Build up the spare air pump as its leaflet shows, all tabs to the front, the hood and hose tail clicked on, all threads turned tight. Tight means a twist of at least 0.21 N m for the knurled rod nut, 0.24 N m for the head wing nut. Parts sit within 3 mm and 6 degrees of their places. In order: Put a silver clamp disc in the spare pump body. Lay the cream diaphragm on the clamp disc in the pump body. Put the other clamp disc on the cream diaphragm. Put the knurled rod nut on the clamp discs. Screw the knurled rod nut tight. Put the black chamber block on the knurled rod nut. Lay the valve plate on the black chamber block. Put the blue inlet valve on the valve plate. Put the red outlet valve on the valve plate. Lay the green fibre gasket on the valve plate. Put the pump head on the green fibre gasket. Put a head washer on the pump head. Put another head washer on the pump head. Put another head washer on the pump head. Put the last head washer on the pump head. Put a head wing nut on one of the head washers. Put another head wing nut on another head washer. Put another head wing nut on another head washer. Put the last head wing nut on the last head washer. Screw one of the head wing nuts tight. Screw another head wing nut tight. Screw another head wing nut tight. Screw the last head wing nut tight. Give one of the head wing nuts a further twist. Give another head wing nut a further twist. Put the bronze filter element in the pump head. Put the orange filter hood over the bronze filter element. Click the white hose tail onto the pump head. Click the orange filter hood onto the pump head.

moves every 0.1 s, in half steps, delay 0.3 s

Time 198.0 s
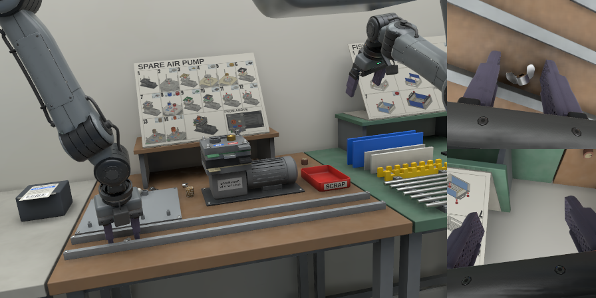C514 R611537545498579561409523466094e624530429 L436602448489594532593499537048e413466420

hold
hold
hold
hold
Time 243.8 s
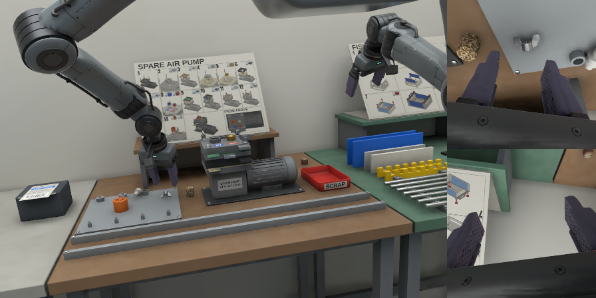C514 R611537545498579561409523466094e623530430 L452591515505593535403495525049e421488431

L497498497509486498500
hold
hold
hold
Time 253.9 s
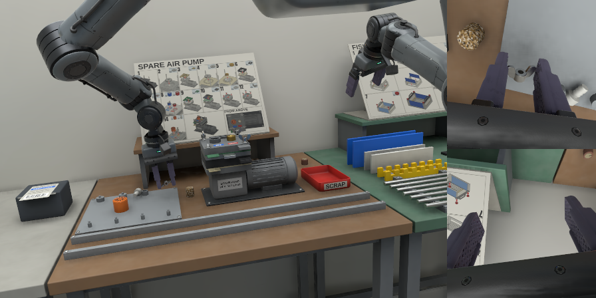C514 R611537545498579561409523466094e623530429 L454591513508599509404510475032e426493443

L556424476469458439500e491486489
L556430476465460441500e490484495
L556436476459464443500e496490501
L553444476455468444500e501498507
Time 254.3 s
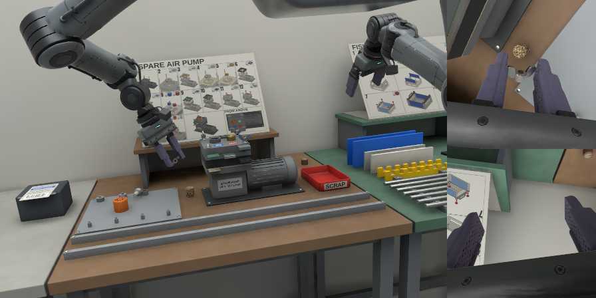C514 R611537545498579561409523466094e623530430 L463574509540591503423536448032e421487439

L554452477452472444500e505504515
L551460477449476446500e507508520
L547468478446482449500e510510533
L543476479447488450500e517514541
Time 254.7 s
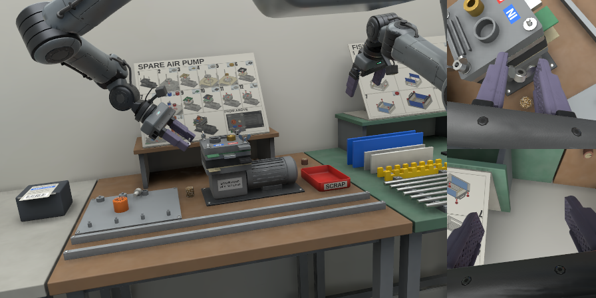C514 R611537545498579561409523466094e624530429 L476558503579561495464539416032e420484439

L535488483455492460500e519516541
L526500488466494469500e518514540
L513508494479498481500e516506534
L505510496
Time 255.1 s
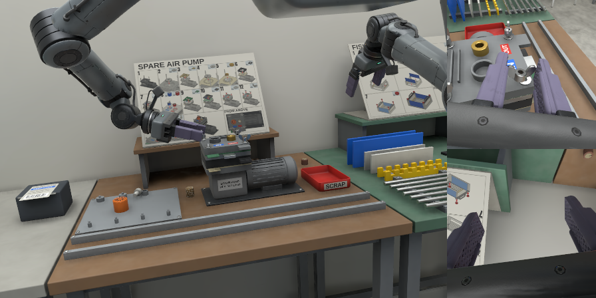C514 R611537545498579561409523466094e624530430 L486552498596524489485511402032e422487445

L502506499499500498500
hold
hold
hold
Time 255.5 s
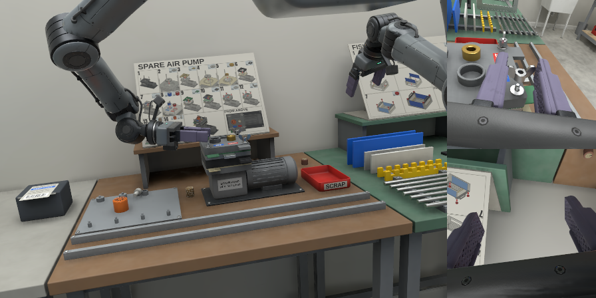C514 R611537545498579561409523466094e624530429 L489554497599511488488500401032e425488452

L498504501
L498510501498500501500
L500512500
L502512499
L500510500
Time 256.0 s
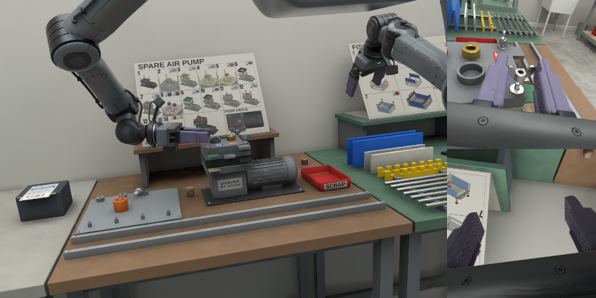C514 R611537545498579561409523466094e624530429 L489554497599511488488500401032e426489453

L500508500
hold
hold
L500502500500500500510
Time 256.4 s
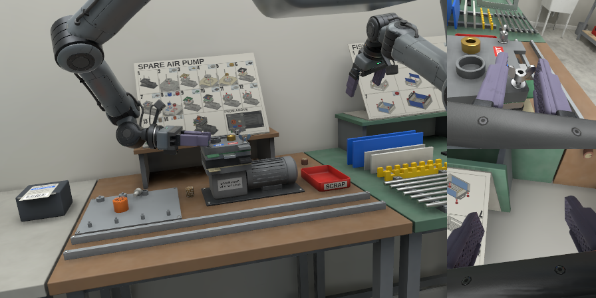C514 R611537545498579561409523466094e624530429 L489557497599511488488499401032e427490454

hold
hold
hold
hold
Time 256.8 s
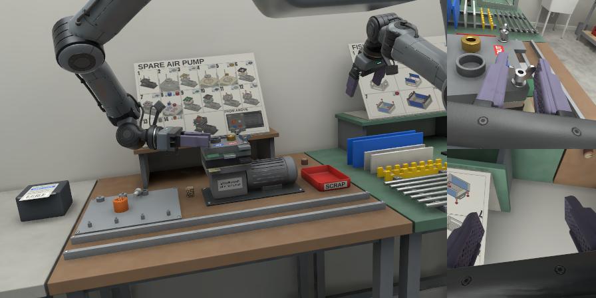C514 R611537545498579561409523466094e624530429 L489557497599511488488499401032e427490455

hold
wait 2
L500490500
L500480500503500503500
L500470497511502509500
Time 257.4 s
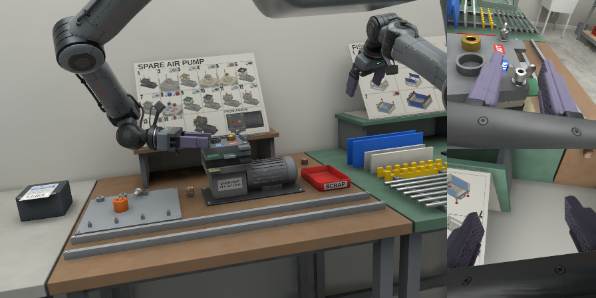C514 R611537545498579561409523466094e624530429 L489557497599511488488499401042e427490455

L502462496523506517500
L503464497537510528500
L505468496548514535500
L505476493552518540500
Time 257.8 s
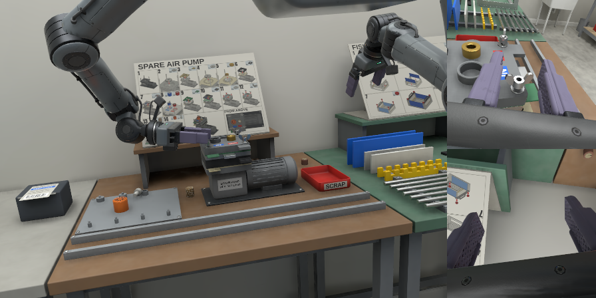C514 R611537545498579561409523466094e623530429 L489553497598515488487502401042e424488450

L506484492552522542500
L508490494552528542500
L508494494549532542500
L508500491545536543500
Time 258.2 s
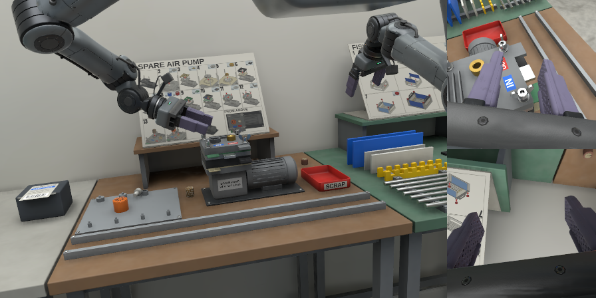C514 R611537545498579561409523466094e623530429 L490546496589543487473530409042e417478439

L505506490541540544500
L503512492536542545500e505500533
L503516492532544546500
L502520493526548546500e519520563
